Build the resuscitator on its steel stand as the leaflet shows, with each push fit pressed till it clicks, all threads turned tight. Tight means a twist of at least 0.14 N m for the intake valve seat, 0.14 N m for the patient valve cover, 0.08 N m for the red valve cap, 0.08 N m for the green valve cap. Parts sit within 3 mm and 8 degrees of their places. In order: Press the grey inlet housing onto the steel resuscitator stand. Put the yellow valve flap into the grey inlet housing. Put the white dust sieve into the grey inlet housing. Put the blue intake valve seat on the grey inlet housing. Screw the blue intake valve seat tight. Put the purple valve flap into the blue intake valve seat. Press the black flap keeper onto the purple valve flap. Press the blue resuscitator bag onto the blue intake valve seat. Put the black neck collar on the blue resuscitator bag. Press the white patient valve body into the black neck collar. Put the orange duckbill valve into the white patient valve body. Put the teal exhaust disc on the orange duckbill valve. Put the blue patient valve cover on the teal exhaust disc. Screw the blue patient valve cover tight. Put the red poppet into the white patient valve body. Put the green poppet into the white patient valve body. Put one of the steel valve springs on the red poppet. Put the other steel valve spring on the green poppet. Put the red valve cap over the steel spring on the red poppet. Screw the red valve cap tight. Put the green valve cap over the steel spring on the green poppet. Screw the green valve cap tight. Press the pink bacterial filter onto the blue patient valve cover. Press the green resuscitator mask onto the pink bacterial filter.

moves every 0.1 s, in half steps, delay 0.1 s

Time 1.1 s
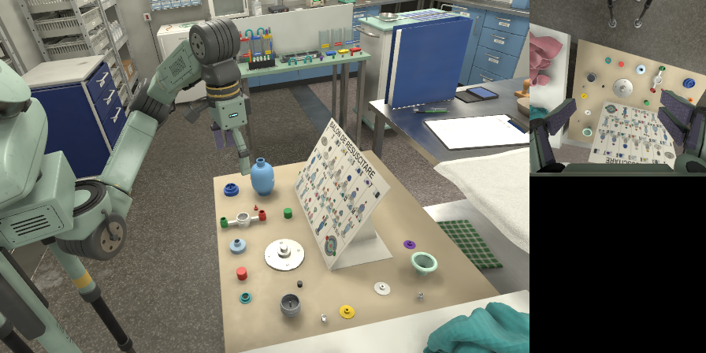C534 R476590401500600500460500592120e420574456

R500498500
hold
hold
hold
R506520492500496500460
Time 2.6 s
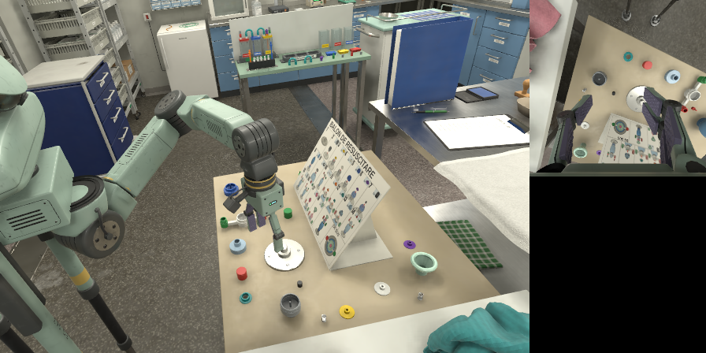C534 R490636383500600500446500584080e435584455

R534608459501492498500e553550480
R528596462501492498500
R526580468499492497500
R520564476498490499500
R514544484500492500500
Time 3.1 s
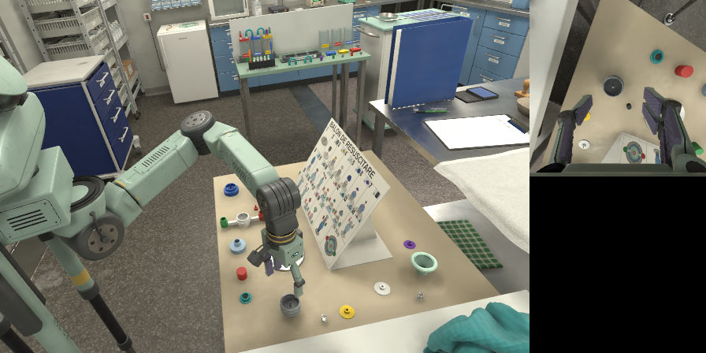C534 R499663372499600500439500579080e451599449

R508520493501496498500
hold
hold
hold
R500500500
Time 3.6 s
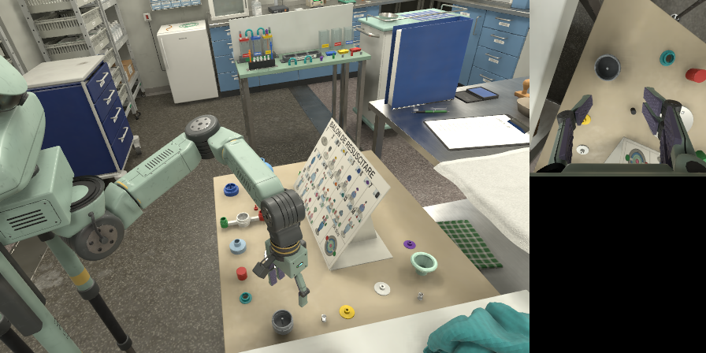C534 R500666371500600500438500578080e452600448

hold
hold
R494506489500490500500
R489512477500480500500
R482520463500476500500
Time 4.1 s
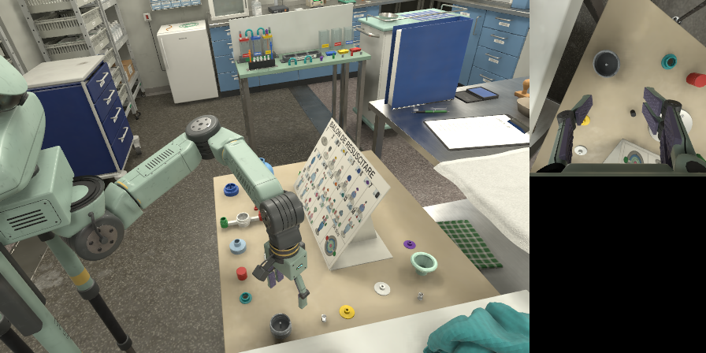C534 R499667370500600500434500575080e453600447

R477524454500476500500
R477530454500478500500
R481534460498480499500
R487538476498488499500
R495538491
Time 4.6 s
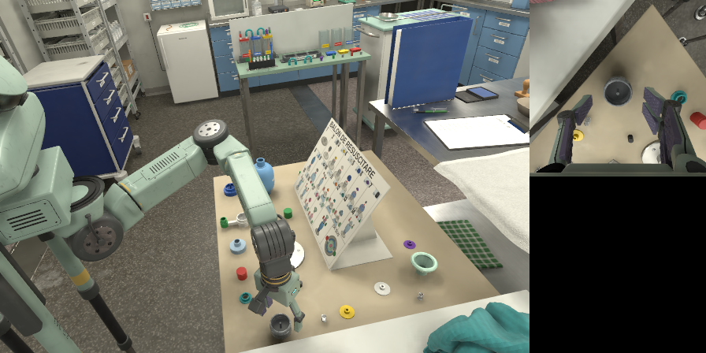C534 R493675359500600500420500560080e458601442

R499530497
R500520500
R500510500
hold
hold
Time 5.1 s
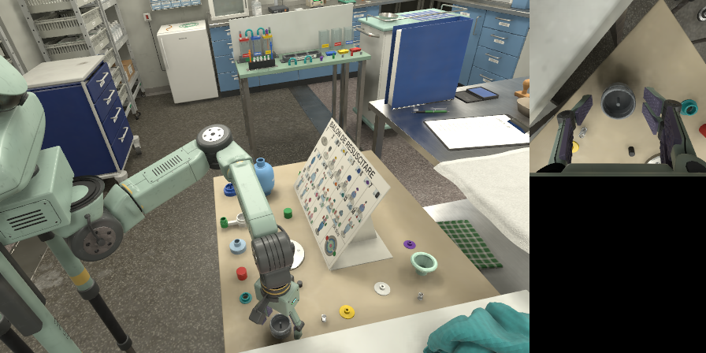C534 R493681358500600500419500559080e460604441

hold
R500500500500500500460
hold
hold
hold
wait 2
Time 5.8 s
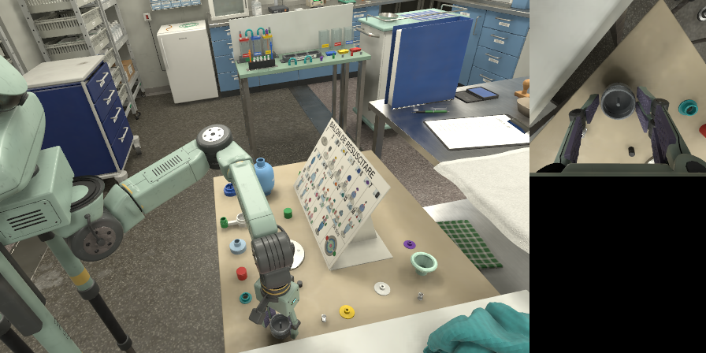C534 R493681358500600500419500559055e460604441

hold
hold
hold
hold
hold
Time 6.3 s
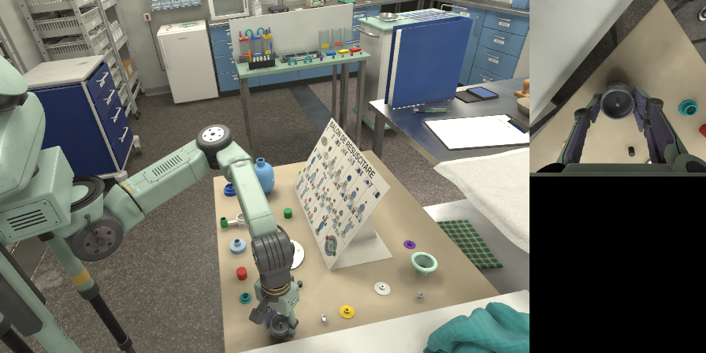C534 R493681358500600500419500559050e460604441

hold
R500480509500492500500
R503460523500484500500
R505454555500480500500
R507458585499478502500
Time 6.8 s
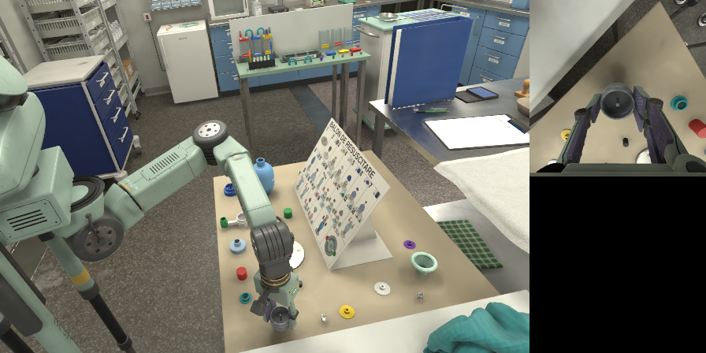C534 R493675362501600500415501553049e457602443

R508464603499478502500
R510470612502476501500
R510474617502476501500
R509476619502476501500
R511478620500476500500
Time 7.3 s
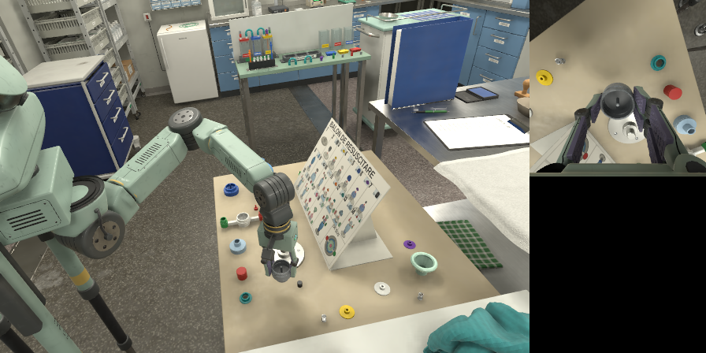C534 R496667391500600500406500533049e439598458

R510478617500476500500
R508480607502476501500
R508482592503476499500
R507486571503476499500
R503490546502478501500
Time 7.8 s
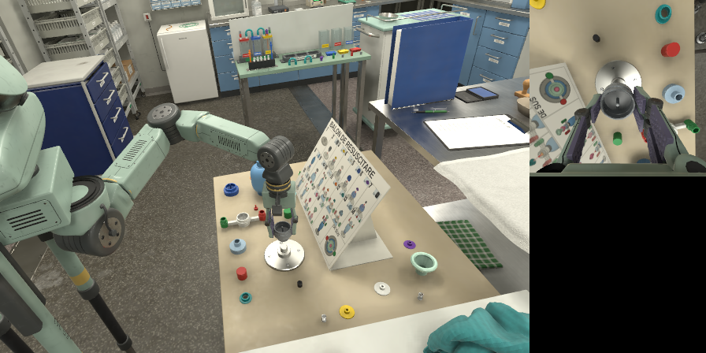C534 R499661420500600500401500510049e422596467

R502496525
R501500507500496500500
R500500500
hold
R499502497
R499510488
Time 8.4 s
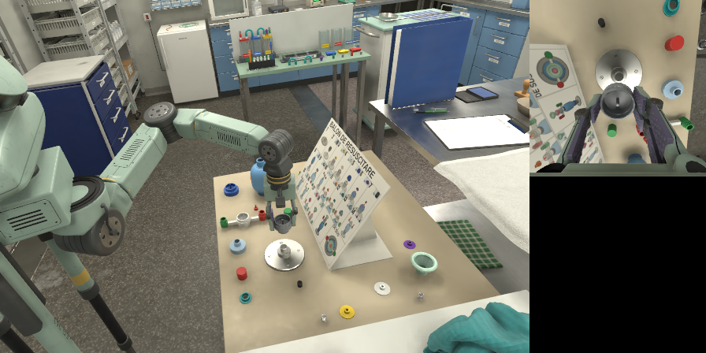C534 R499660425500600500400500502049e419595468

R497520477
R496528474
R497532477
R500528487
R499522493
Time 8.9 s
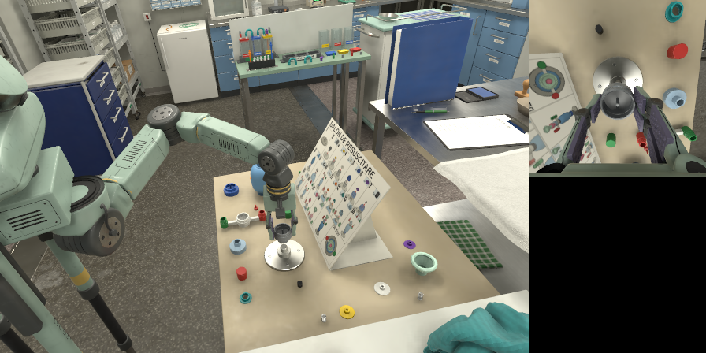C534 R498666420500600500400500502049e422598467

R499512497
R500504500
hold
hold
R502502501
R502506501
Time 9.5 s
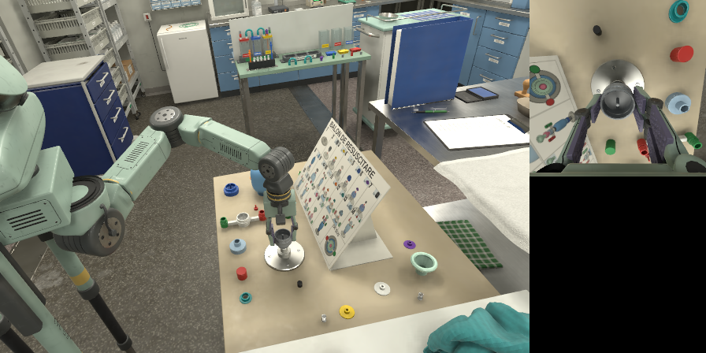C534 R498669419500600500400500502049e422599467

R502508501
R500510500
R500512500
R500512500
hold
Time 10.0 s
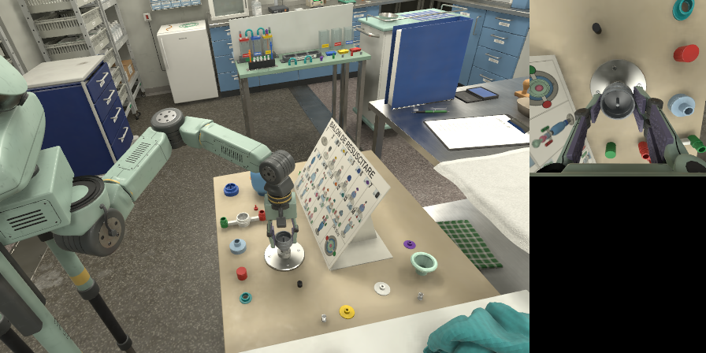C534 R498672419500600500400500502049e423600467

hold
hold
R501510498
R501516498
R503518499
R502514501
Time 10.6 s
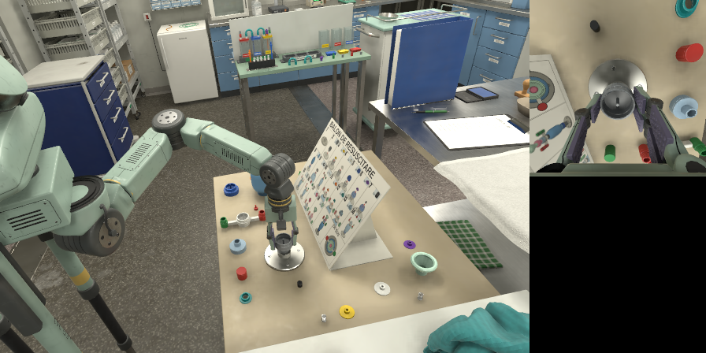C534 R498674419500600500400500502049e423601468

hold
R501504498
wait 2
R501510498
R501516498
R501522498
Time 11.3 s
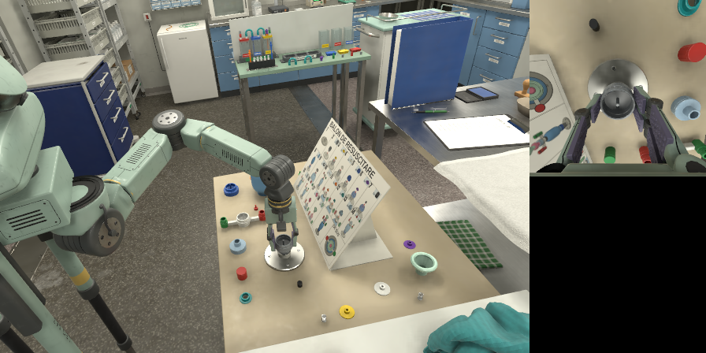C534 R498675419500600500400500502049e423602468

R501528498
hold
R503526499
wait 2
R503518499
R503510499
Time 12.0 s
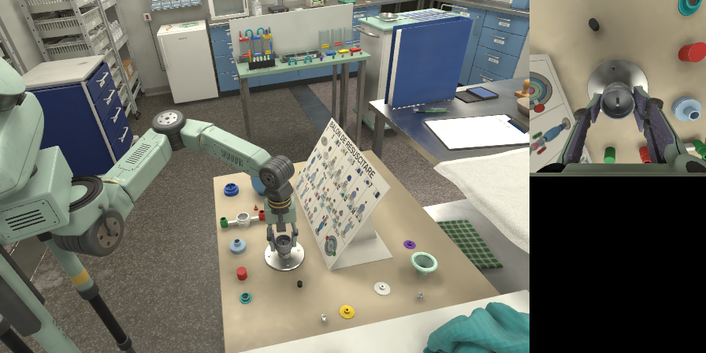C534 R498676419500600500400500502049e423602468

R503502499
R503494499
R503492499
hold
hold
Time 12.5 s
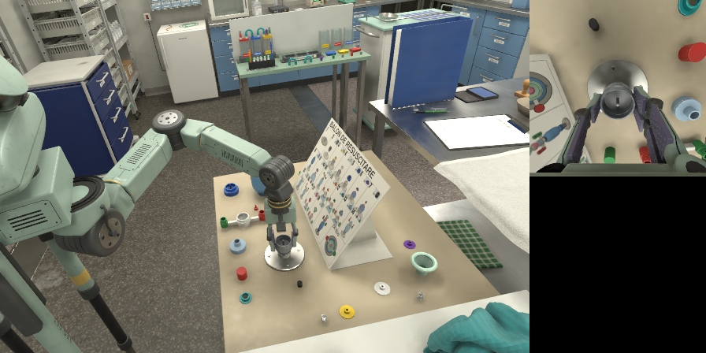C534 R498676419500600500400500502049e423602468

R503492499500500500531
hold
hold
hold
hold
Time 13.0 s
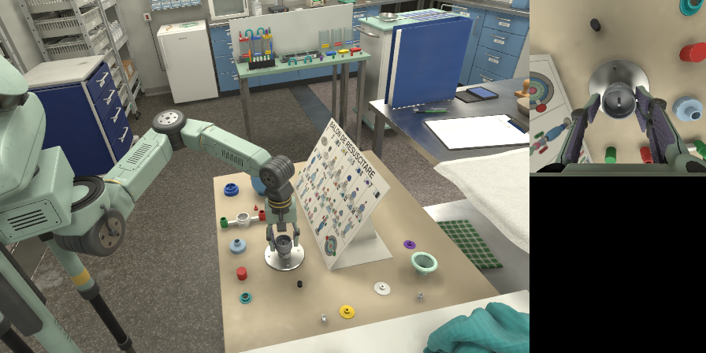C534 R499675419501600500400501502060e423602468

hold
hold
hold
hold
hold
R500478500
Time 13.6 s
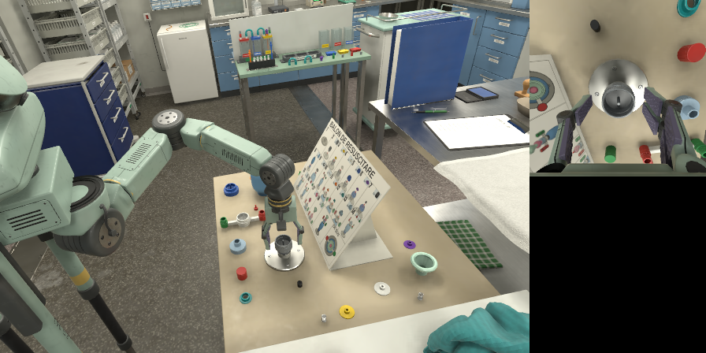C534 R498675419500600500400500502081e423601468

R503458493500502500500
R523458469500512500500
R545474439500520500500
R561494416500522500500
R564510408500522500500
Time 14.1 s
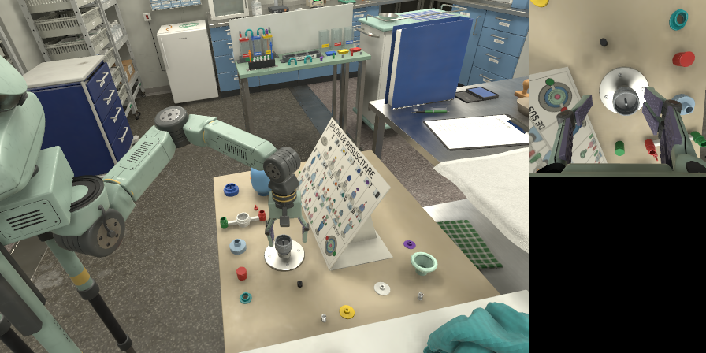C534 R505667410500600500401500512080e435599461

R567520407500522500500
R566524409500522500500
R567524407501522498500
R565524407499524497500
R558522417499522497500
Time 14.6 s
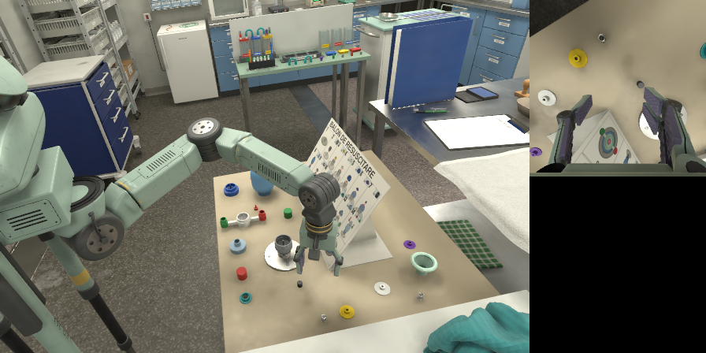C534 R522671387499600500405499531080e455603446

R552520429501522498500
R540514446501522498500
R527510464499522497500
R515506483
R504502495498504499500
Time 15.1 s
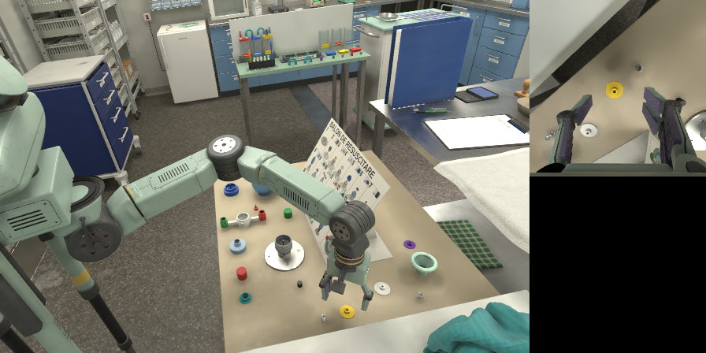C534 R534676369500600500414500551080e468608429

hold
hold
R500512500500500500460
R502524501500500500460
R501532503500500500460
